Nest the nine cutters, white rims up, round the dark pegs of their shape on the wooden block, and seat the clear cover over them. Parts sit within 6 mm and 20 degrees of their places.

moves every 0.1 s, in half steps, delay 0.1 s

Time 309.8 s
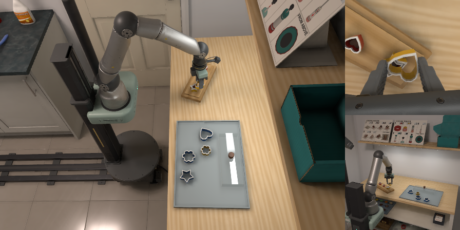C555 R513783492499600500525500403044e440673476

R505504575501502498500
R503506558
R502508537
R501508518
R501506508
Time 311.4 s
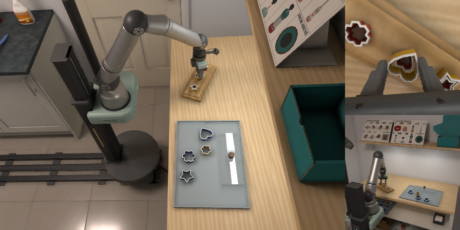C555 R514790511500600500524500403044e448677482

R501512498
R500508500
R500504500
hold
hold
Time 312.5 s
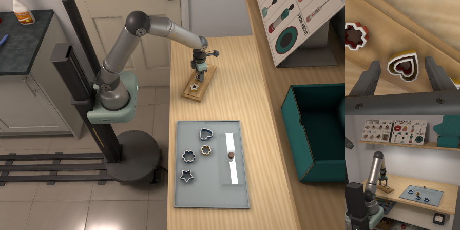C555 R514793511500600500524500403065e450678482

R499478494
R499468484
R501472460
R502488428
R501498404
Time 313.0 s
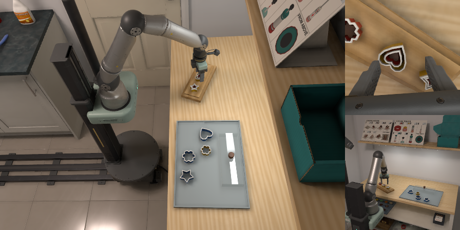C555 R514787504500600500524500403065e445676480

R500500396
R501500394500498500500
R502500393500496500500
R502500393
R502500393
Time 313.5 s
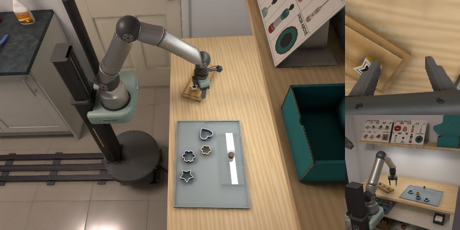C555 R514787478500600501526501403065e442675470

R502500393499498502500e497508455
R499500393
R501502392500498500500
R502500393498498499500
R502500393498498499500
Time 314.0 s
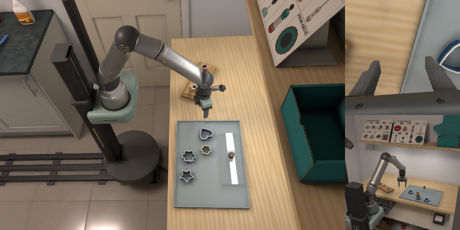C555 R515787445500600500528501404065e441677458

R501500394
R501500392500498500500
R502500393
R503504398498498499500
R500508409
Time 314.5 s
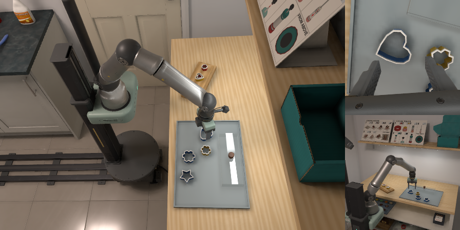C555 R515787418500600501529501404065e443682446

R499512426
R501522450
R500524470
R500516487
R500508497
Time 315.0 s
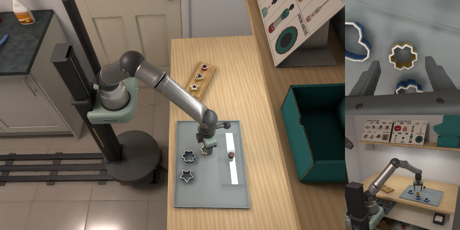C555 R516791400500600500530500405065e445689437

hold
hold
hold
R502510501500498500500
R502518501
R500524500
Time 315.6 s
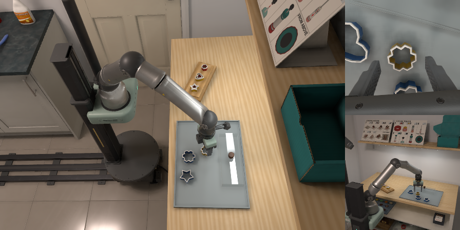C555 R516793399500600500530500405065e446690436

R500526500
R500520500
R500512500
hold
R500502500
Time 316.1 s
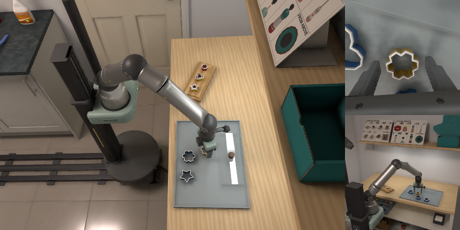C555 R516799400500600500531500405065e448692435

hold
hold
R500500500500500500460
R500500500500500500460
R500500500500500500460
R500500500500500500490
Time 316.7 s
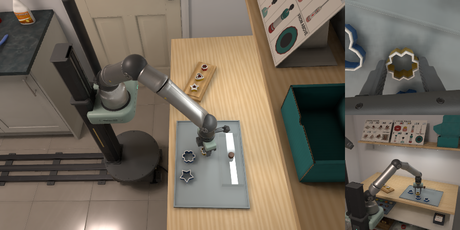C555 R516799400500600500531500405046e448692435

R500492500500500500490
R500480503500500500490
R501468518
R503458545
R505462572500498500500
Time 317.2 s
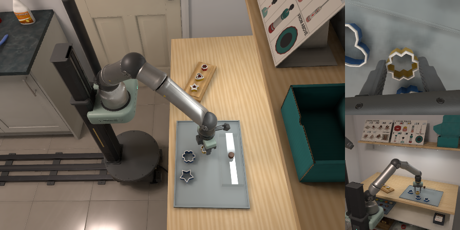C555 R516795401500600500531500405046e446690437

R504480592502494501500
R506496603502492501500e493476538
R506500606500492500500e496480538
R505500605500492500500
R506500606500490500500
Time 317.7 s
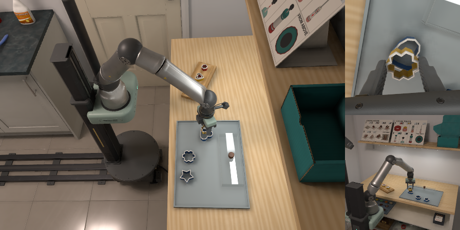C555 R517790424500600500535500406046e444682448

R505496605502490501500
R505492605502492501500
R506484603500492500500
R507476602500492500500
R506474601500492500500
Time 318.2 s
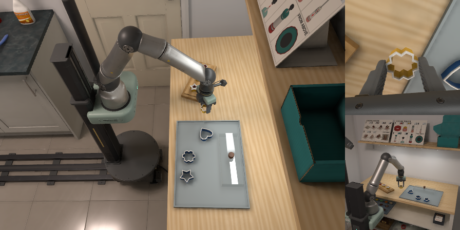C555 R518789453500600500543500410046e444678460

R504478602502492501500
R506486603502492501500
R507494605500490500500
R506498606500490500500
R505500605500492500500
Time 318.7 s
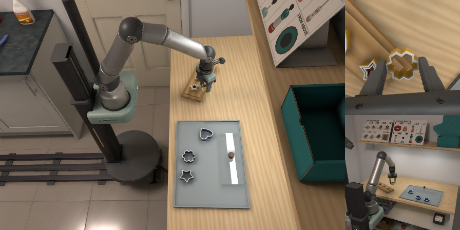C555 R520783485500600500551500414046e445676471

R506500603501492498500
R506500606501492498500e524512528
R506500601500492500500
R505502588500494500500
R504504574502496501500
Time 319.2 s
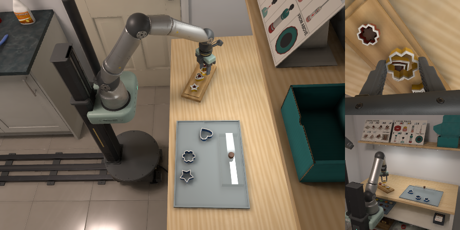C555 R521783512500600500557500418046e451679480

R503506555
R502508537
R501508518
R501506506501500498500
hold
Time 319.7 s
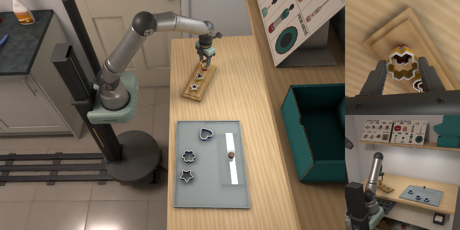C555 R522785528499600500559500419046e455682486

hold
R500506500
R500512500
R500516500
R500516500
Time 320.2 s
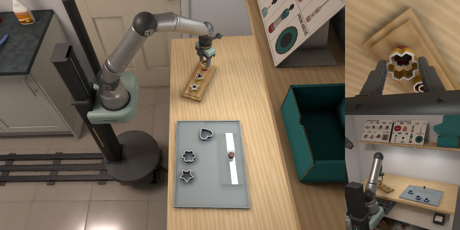C555 R522786528500600500559500419046e456683486

R500516500
R500516500
R500518500
R500518500
R500512500
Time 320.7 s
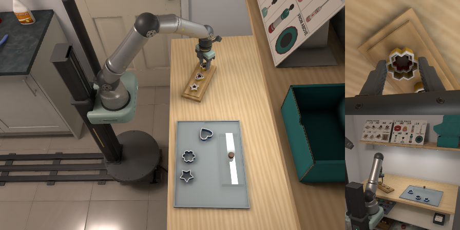C555 R522791528500600501559500419046e458684486

R500508500
hold
hold
R500500500499498502534
hold
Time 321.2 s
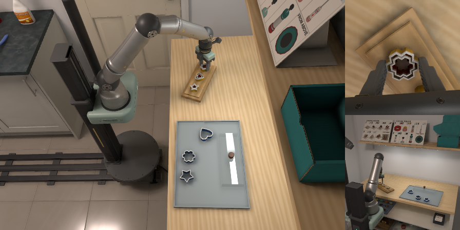C555 R522793528500600500559500419046e459685487

R500500500500500500500
hold
R500498500
R500488500
R499478494
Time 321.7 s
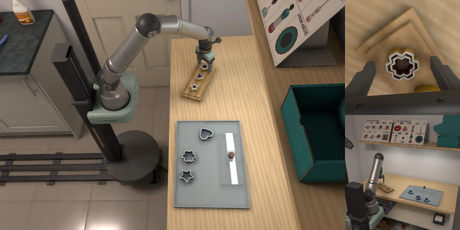C555 R522793528499600500560500420080e459685487

R497476468
R498480438500502500500
R496488414
R493496401500504500500
R492500393500506500500
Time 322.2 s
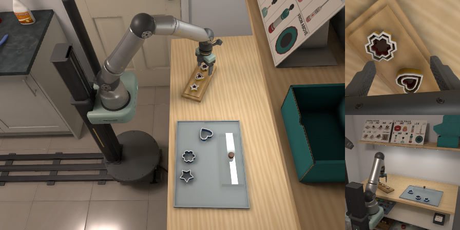C555 R522788516500600500559500419080e454681481

R494500394500506500500
R494500394500504500500
R494500394499504502500
R494500394499506502500
R494500394500506500500
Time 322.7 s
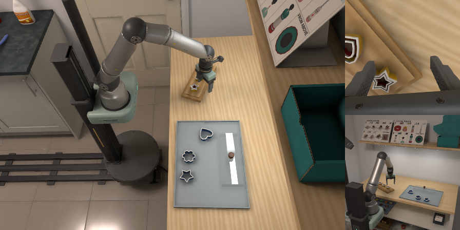C555 R520788486500600500555500416080e447678470

R494500394498504499500e485500458
R494500394498504499500
R494500394500506500500
R494500394500506500500
R494500394500506500500
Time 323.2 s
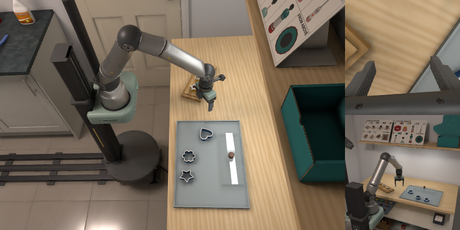C555 R518788456500600500550500414080e443678459

R494502397
R494506407499504502500
R495508418
R498514438498502499500
R498522458
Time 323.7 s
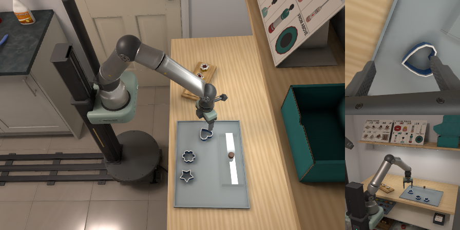C555 R516789429499600500547501412080e443681448

R498520480
R501512493
R500506500
hold
hold
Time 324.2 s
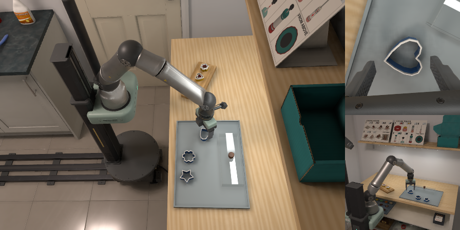C555 R516793423500600500547500411080e444684445

hold
R500508500
R500516500
R500522500
R500524500
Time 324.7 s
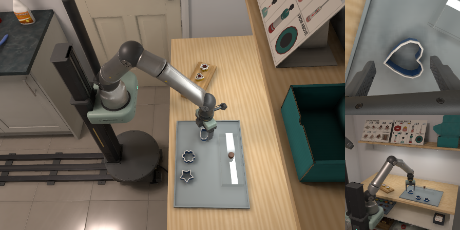C555 R516795423500600500547500411080e445684445

R500520500
R500512500
hold
R500502500
hold
hold
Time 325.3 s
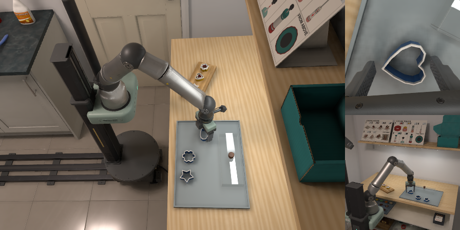C555 R516799423500600500546500411080e447686444

R500500500500500500460
R500500500500500500460
R500500500500500500460
R500500500500500500490
R500498500500500500490
R500486500500500500490
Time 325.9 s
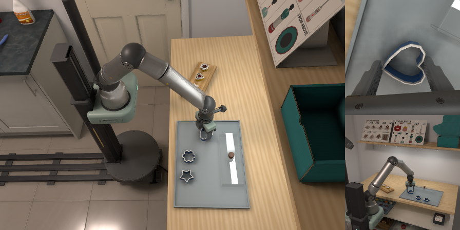C555 R516799423500600500546500411061e447686444

R501470506
R500460533500506500500
R499458560500518500500
R499472573500540500500
R498490574502558501500
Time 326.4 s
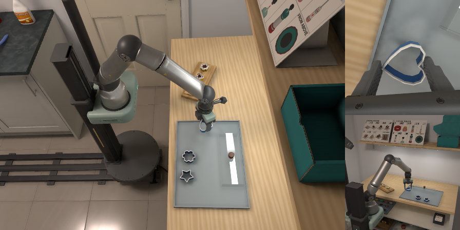C555 R516791430500600499541499409061e444681450

R501496574502566501500
R500494571500568500500
R499490570500568500500
R499484570500570500500
R499482570502570501500
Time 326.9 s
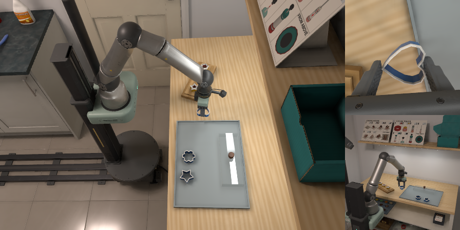C555 R516788452500600500473500404061e444677463

R500480568502568501500e489488534
R500482568500568500500e490490533
R499484570500570500500
R499490570500570500500
R500496568500568500500
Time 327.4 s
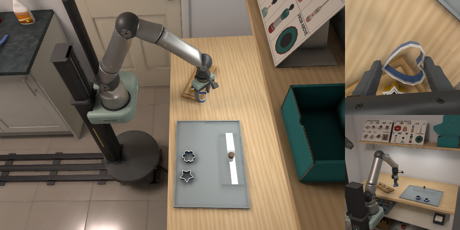C555 R515783472500600500419500442061e441674474

R500500568500568500500
R500500568500570500500
R500500571501570498500
R500500571501568498500
R499500573500564500500
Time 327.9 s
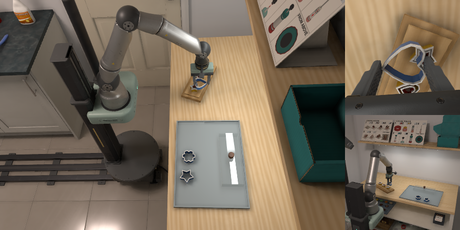C555 R515783492500600500400500505061e441673484

R499502573500556500500
R499504563500536500500
R499506550500514500500
R500508530500504500500
R499508514
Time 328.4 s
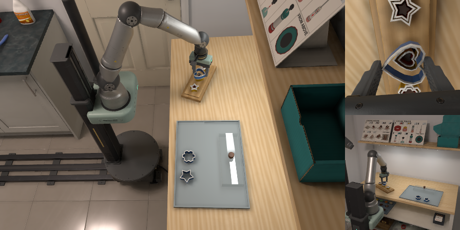C555 R515784509500600500408500539061e442674493

R500506503
hold
R500500500
hold
R500500500
R500506500
R500512500
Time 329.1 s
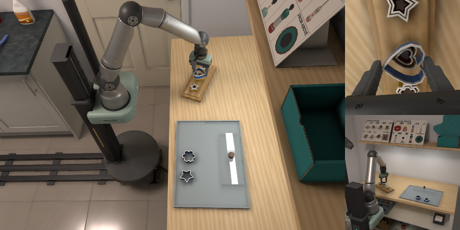C555 R515785510500600500408500540061e442675493

R502514501
R500514500
R500516500
R500518500
R500520500
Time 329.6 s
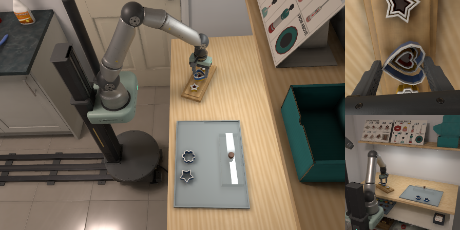C555 R515789510500600500408500540061e444676494

R500518500
R500512500
R500508500
hold
hold
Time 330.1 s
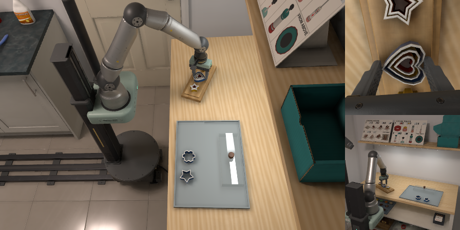C555 R515793510500600500408500540061e446677495

hold
R500500500502500501514
hold
hold
hold
R500496500
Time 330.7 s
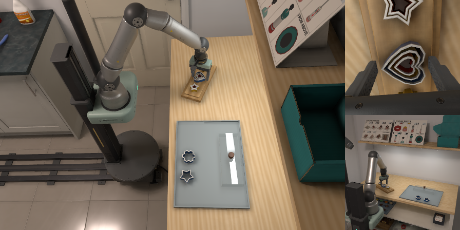C555 R515793510500600501408499540075e447677494

R500488500
R499478494
R498468486
R494472465
R490488434
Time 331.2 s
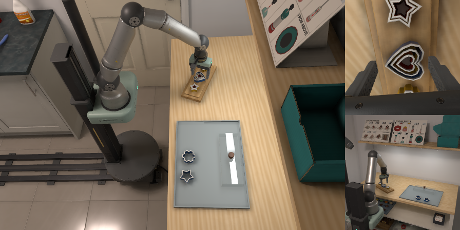C555 R515788507500600501408500539075e444676493

R487498409
R484500399500498500500
R483500398
R483500395498498499500
R484500397500496500500e491496460
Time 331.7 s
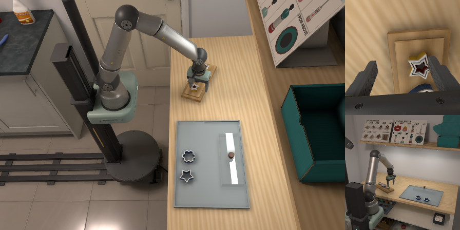C555 R511787484500600501408500539075e440673485

R484500397
R484500397499498502500
R483500398497498500500
R484500397498498499500
R485500395500498500500
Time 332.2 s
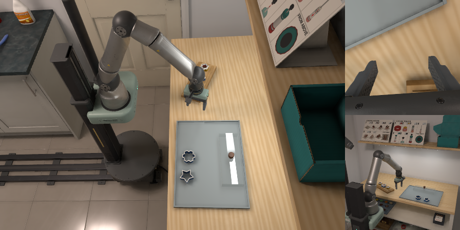C555 R506787452500600500407500536075e438672475

R484500397500498500500
R483500398500498500500
R483500395500496500500
R484500397
R484500397499498502500
